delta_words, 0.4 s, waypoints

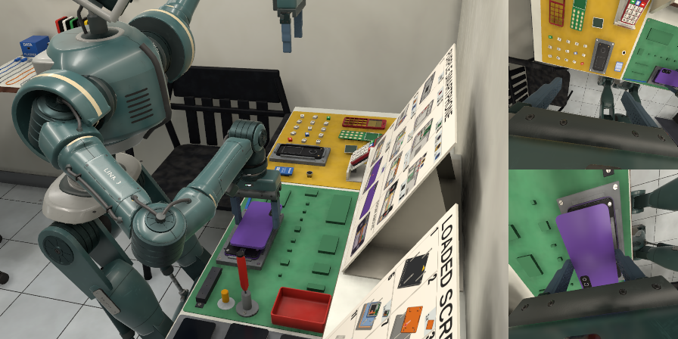R -41 711 974, 3 100 -1, -96 3 29, 76. L 70 439 1368, 0 100 0, -29 0 -96, 110. Base. Camera 759, -3 51 86, 100 7 0

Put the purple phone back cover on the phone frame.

R left 12 down 9 near 6 tipaway 0 close 3 L right 0 B500500500
